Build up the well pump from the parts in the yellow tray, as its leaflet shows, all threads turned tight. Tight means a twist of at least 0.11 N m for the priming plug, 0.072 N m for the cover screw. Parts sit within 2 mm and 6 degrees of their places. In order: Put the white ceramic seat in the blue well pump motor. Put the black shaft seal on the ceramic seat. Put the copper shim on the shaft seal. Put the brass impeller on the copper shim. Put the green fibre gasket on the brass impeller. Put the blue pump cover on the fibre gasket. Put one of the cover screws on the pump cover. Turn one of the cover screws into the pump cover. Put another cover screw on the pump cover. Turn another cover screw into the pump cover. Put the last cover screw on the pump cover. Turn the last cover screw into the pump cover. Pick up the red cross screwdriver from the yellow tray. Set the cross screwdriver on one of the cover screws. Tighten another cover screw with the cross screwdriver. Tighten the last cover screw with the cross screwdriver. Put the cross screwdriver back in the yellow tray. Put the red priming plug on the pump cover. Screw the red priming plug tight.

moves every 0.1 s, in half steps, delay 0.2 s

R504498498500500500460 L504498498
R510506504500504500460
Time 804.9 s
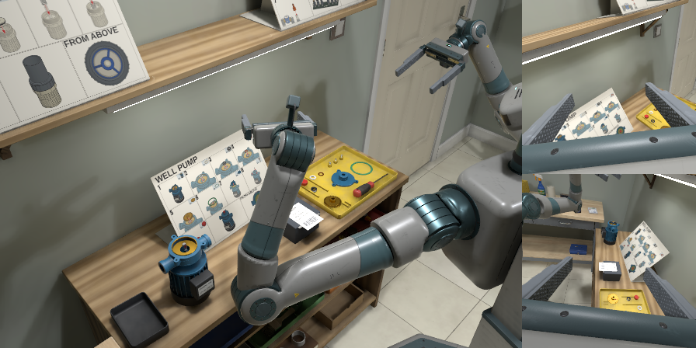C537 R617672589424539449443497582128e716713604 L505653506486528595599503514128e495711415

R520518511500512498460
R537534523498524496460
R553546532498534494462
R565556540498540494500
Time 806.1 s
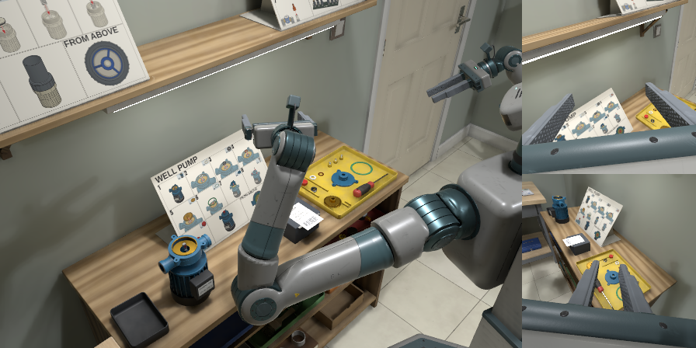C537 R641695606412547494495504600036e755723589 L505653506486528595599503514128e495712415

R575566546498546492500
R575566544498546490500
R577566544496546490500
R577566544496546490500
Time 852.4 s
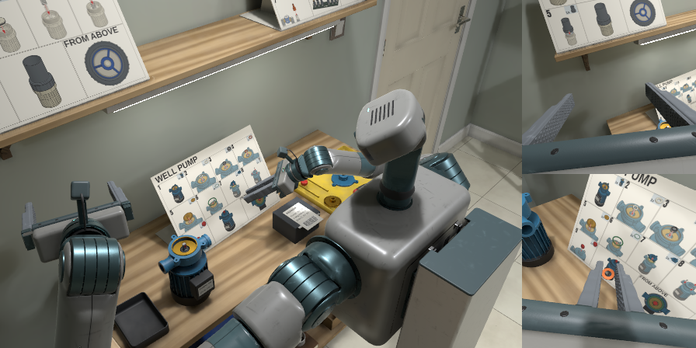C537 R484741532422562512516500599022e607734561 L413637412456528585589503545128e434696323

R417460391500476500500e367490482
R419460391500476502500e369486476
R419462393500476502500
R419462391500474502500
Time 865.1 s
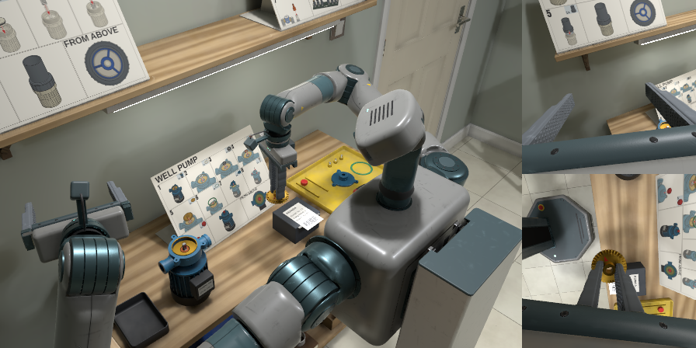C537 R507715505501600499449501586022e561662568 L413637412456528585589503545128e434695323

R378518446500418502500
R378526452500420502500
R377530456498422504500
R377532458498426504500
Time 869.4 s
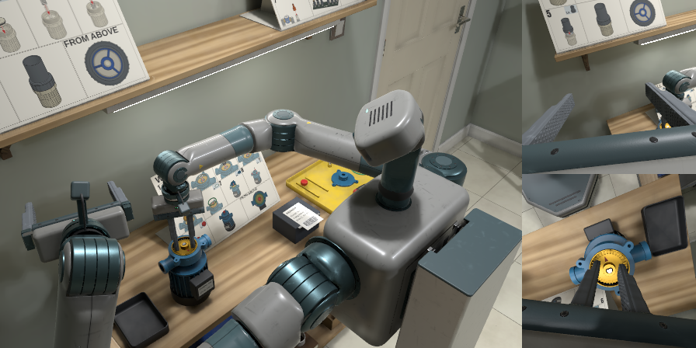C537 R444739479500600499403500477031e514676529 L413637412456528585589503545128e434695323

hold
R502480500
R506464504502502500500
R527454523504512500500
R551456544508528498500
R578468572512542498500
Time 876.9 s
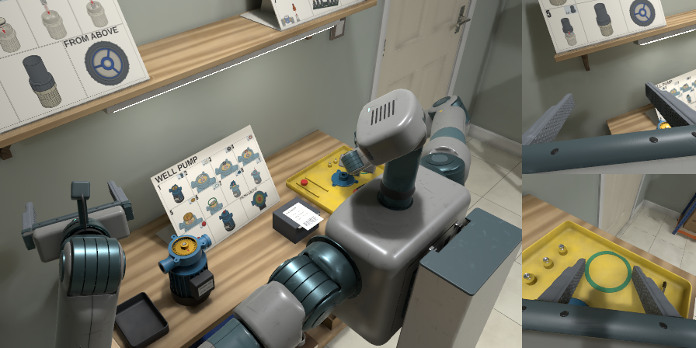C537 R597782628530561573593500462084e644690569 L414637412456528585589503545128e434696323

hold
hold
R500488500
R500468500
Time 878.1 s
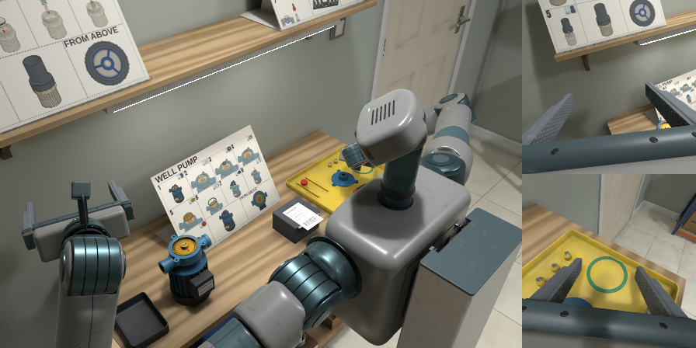C537 R596774625530561573593500462096e648687568 L414637413456528585589503545128e434696323

R502500502
R506514510
R511528520
R513534522
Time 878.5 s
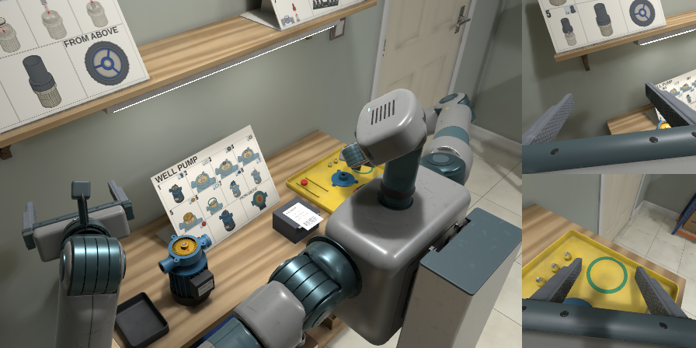C537 R596774626530561573593501462096e648687568 L414637413456528585589503545128e434696323

R509532518
R506528512
R504522506
R504514502
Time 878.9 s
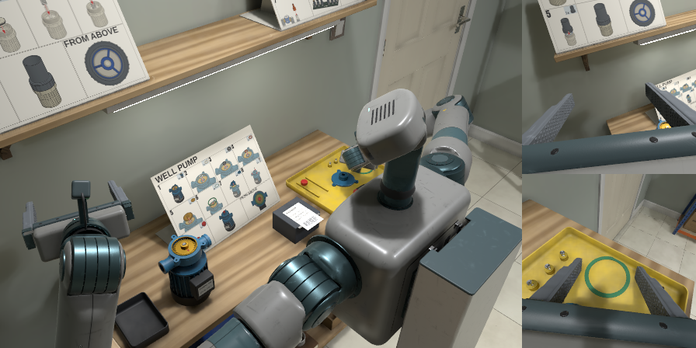C537 R597780629530561573592500462096e646689568 L414637413456528585589503545128e434696323

hold
hold
hold
hold
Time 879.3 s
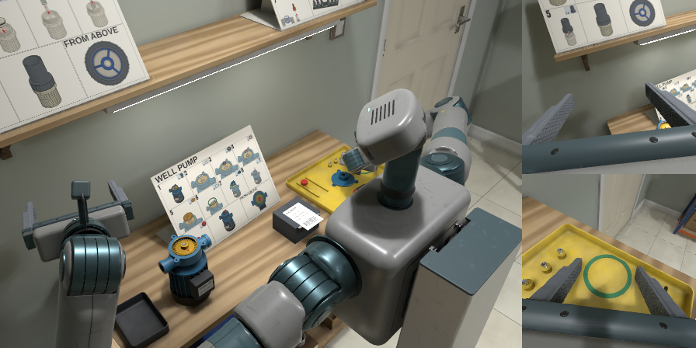C537 R598782630530561573593500462096e645691569 L414637413456528585589503545128e434696323

R502500500500500500487
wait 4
R500500500500500500496
hold
hold
hold
R502484498
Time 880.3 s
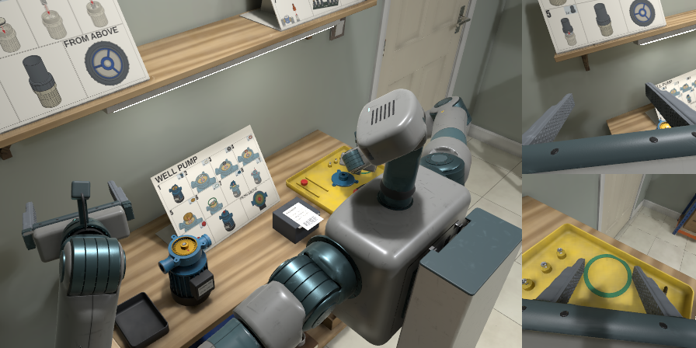C537 R598782630530561573592500462086e645691569 L414637413456528585589503545128e434696323

R500466498e508478500
R496444494500498500500e514472498
R486432484500494500500
R459436461500484500500
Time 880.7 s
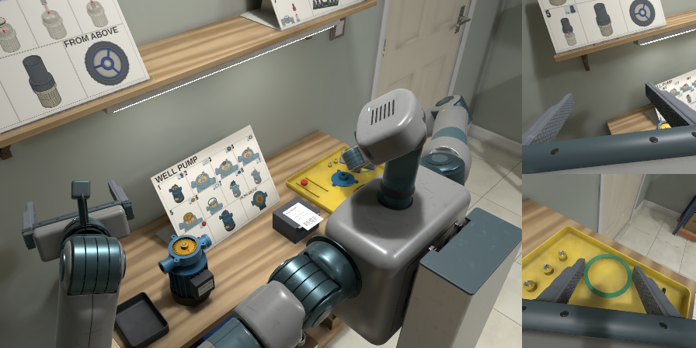C537 R598779630530561573593500462086e646690569 L414637413456528585589503545128e434696323

R430444438500474500500
R409454421500468500500
R401460411500464500500e476494511
R397464407500464500500
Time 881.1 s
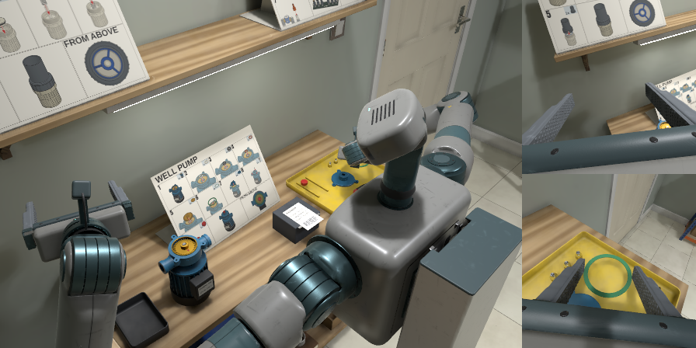C537 R590769623522561576596500472086e649686568 L414637413456528585589503545128e434696323

R395466407500462500500
R395466407500462500500
R397466407500462500500e449500520
R397468405500462500500e441498522
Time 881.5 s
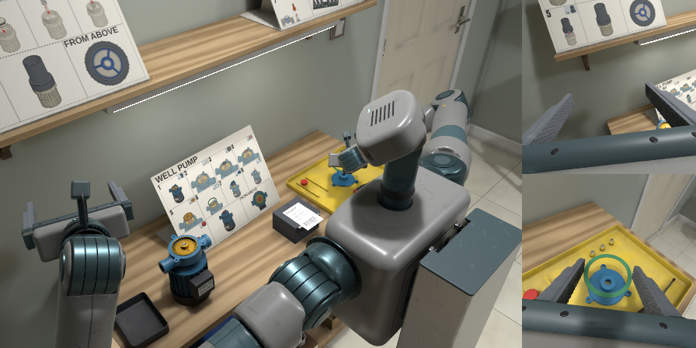C537 R572763607505561579600500493086e644685570 L413637413456528585589503545128e434696323

R395468407500462500500e429498522
R389472413500462500500e423502522
R381476422500462500500e415502523
R376480428500462502500e407498521
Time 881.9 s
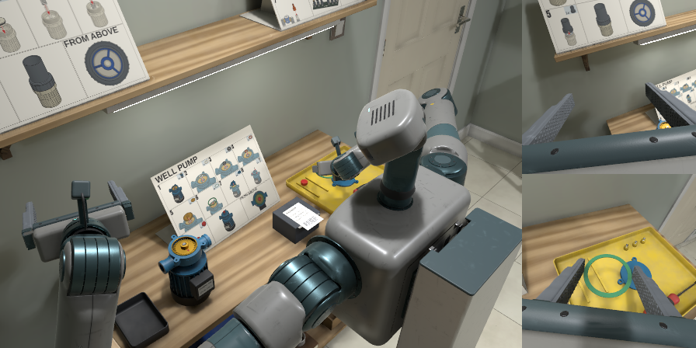C537 R554757591488561578599499516086e635685573 L414637413456528585589503545128e434696323

R374482430500462502500e402498517
R376482428500464502500e398498513
R378480424498464500500e400498509
R381478420500464500500e400492507
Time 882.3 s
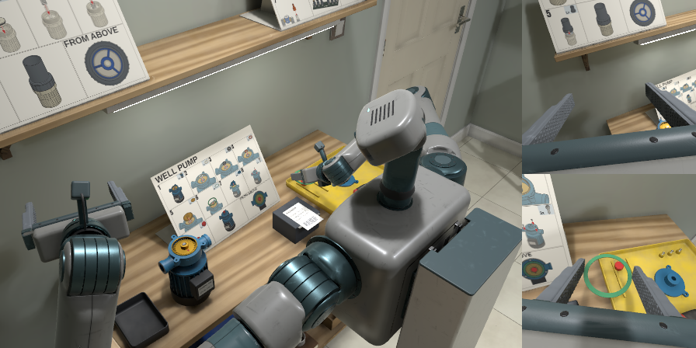C537 R533754578471561574593500537086e619685576 L413637413456528585589503545128e434696323

R385474418500464500500e402488503
R389470411500464500500e402486499
R393468407498464500500e406484495
R397466403498464502500e404480489
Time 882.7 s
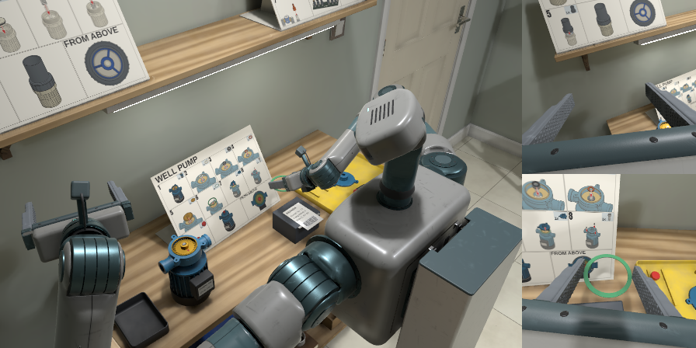C537 R513750565456561566583499556086e601684577 L413637412456528585589503545128e434696323

R403462401500464502500e408480487
R407460397500464502500e407476483
R413458391500464500500e409476481
R418456389500464500500e409468477
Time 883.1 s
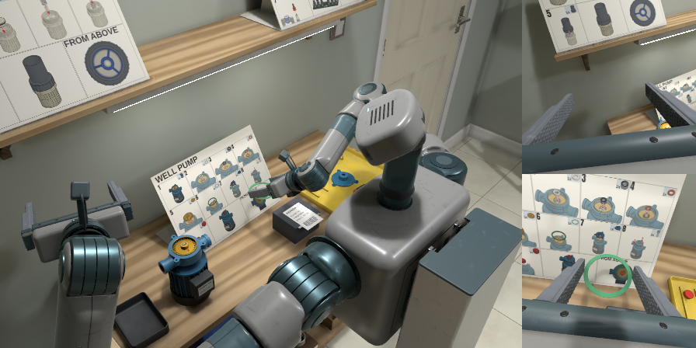C537 R495745548444561555570500572086e585681576 L413637412456528585589503545128e434696323

R424456384500462500500e417468477
R430454380498462500500e423464474
R434452378498460500500e425464468
R432456378498460502500e427464466
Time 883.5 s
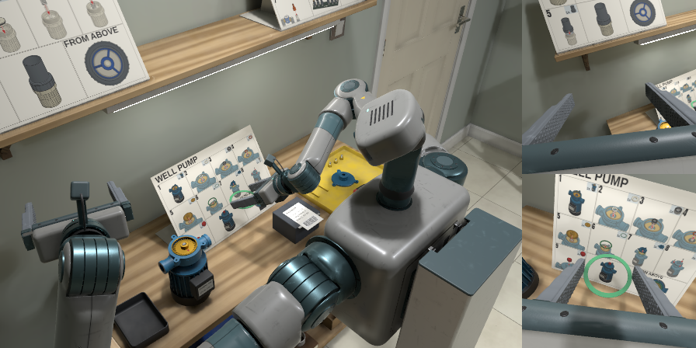C537 R481738529433561542553499585086e569677572 L413637412456528585589503545128e434696323

R428458380500460502500e429468466
R420466386500460500500e433470466
R411474391500460500500e431476460
R407484395498460500500e437484462
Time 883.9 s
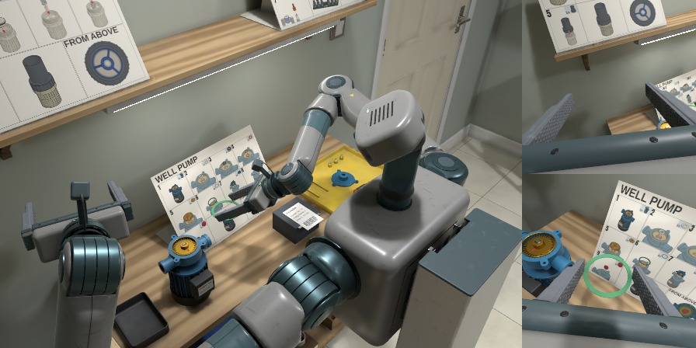C537 R469731508425561526532500595086e556670566 L413637412456528585589503545128e434696323

R405488397498462502500e435490456
R409496401498464502500e439496458
R417502411500466502500e441504456
R442516436500476502500e457514469
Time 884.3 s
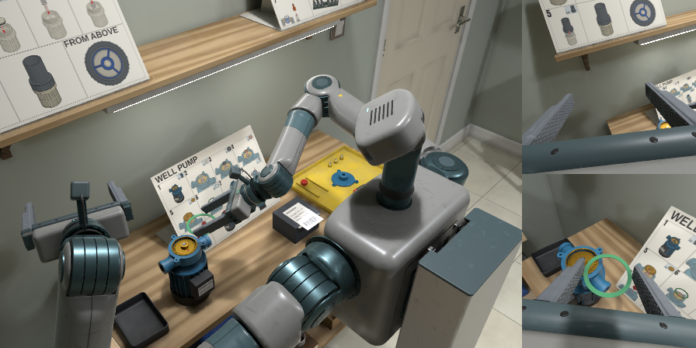C537 R452728490422562508510500599086e544666559 L413637412456528585589503545128e434695323

R467526461500484502500e473526481
R488526484
hold
hold
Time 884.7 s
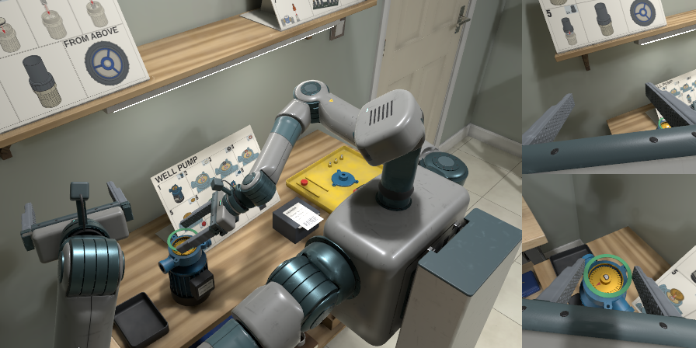C537 R442731479421561497496500600086e536668553 L413637412456528585589503545128e434695323

hold
hold
hold
hold
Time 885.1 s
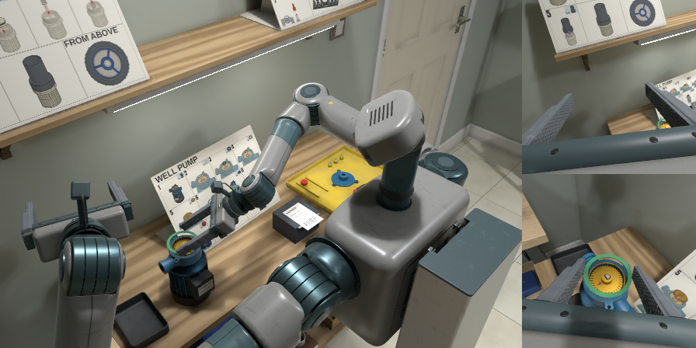C537 R442732479421561496495500600086e536670553 L413637412456528585589503545128e434695323

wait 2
R506500500
R506502500
R508506500
R506508500
R506510500
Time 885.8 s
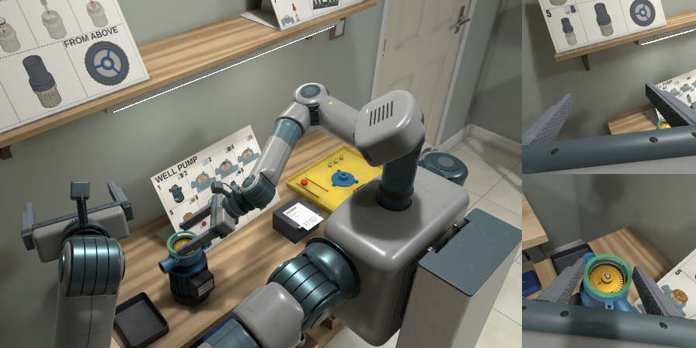C537 R442733479421561497495500600086e536670553 L413637412456528585589503545128e434695323

R506512500
R504512500
R504510500
R502508500
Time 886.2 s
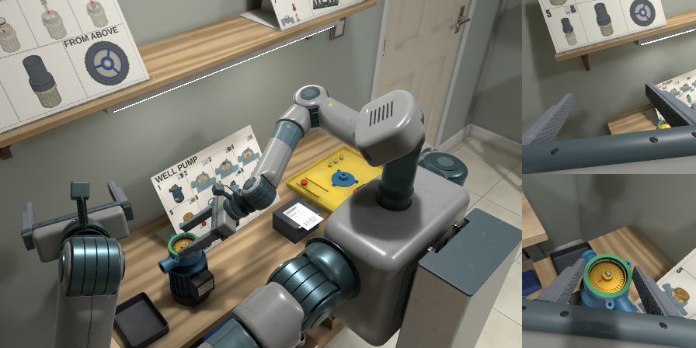C537 R443734479421561497495500600086e536672553 L413637412456528585589503545128e434695323

hold
hold
hold
R504500500500500498511
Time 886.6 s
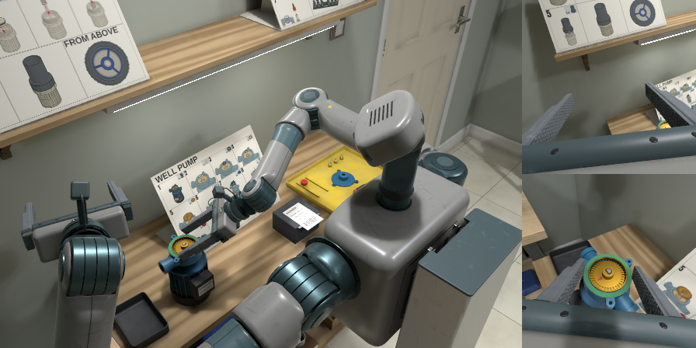C537 R443736479421561496495500600086e536674553 L413637412456528585589503545128e434695323

hold
hold
hold
hold
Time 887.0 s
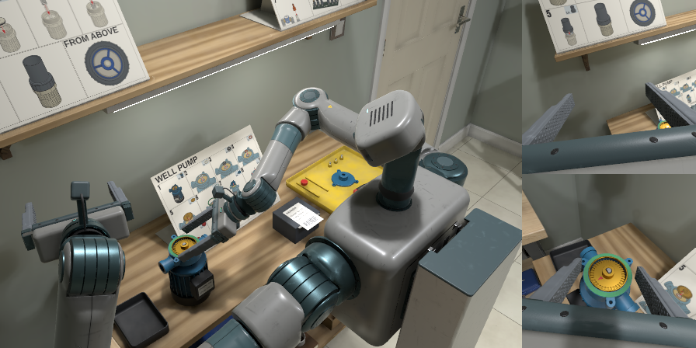C537 R443736479421562496496500600097e536674553 L413637412456528585589503545128e434695323

hold
R504480500
R506464504e504466502
R525454523500506500500e518460511
R549458546500512500500e541464529
R576476572498516498500e565482544
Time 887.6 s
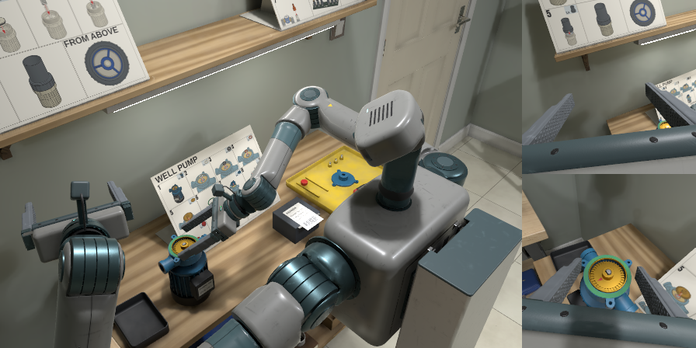C537 R443734479421562496496500600097e536672553 L413637412456528585589503545128e434695323

R593492589498520498460e582494553
R601510597498522496460e592506557
R603522599498522496460e598516555
R601528599498524496485e602522553
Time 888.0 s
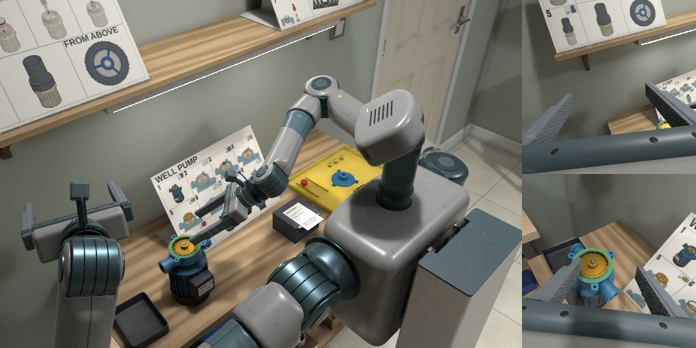C537 R453729489422562503504501600092e546667560 L413637412456528585589503545128e434695323

R597532603500524496500e604524547
R589536609500524496500e609526543
R580538616500524496500e609520537
R576540618498524496500e613522530
